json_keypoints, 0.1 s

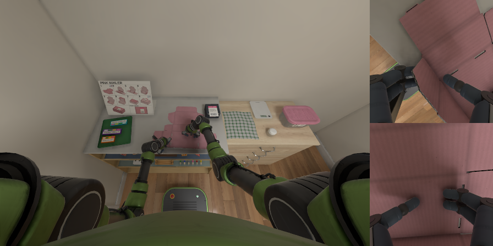R 559 -49 864, 1 -2 -100, -4 -100 2, 40, tips 0 -29 129, 12 28 131, -12 28 131. L 458 155 885, 17 -1 -98, 73 -67 13, 40, tips 0 29 130, 12 -28 131, -12 -28 131. Base. Head 0 57. Camera 99 2 1781, 54 0 -84, 0 -100 0
{"right": {"points": [558.2, -47.0, 984.3, 560.4, -19.4, 863.7, 558.3, -79.5, 864.9], "thumb": [0.0, -29.3, 129.4], "index": [11.5, 28.2, 130.8], "middle": [-11.5, 27.6, 130.7]}, "left": {"points": [436.9, 156.0, 1003.4, 479.8, 134.7, 889.2, 435.5, 175.0, 881.1], "thumb": [0.0, 29.4, 130.0], "index": [11.5, -28.0, 130.9], "middle": [-11.5, -28.0, 130.9]}, "base": [0.0, 0.0, 0.000], "head": [0.001, 1.000]}

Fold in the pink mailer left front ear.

{"right": {"points": [555.0, -47.3, 973.7, 556.0, -21.3, 852.5, 554.0, -83.6, 855.1], "thumb": [0.0, -31.4, 132.5], "index": [11.5, 28.6, 130.8], "middle": [-11.5, 27.3, 130.6]}, "left": {"points": [466.4, 146.3, 1006.5, 505.8, 121.4, 891.9, 469.8, 169.3, 885.0], "thumb": [0.0, 29.7, 130.7], "index": [11.5, -27.8, 130.8], "middle": [-11.5, -27.8, 130.8]}, "head": [0.003, 1.000]}
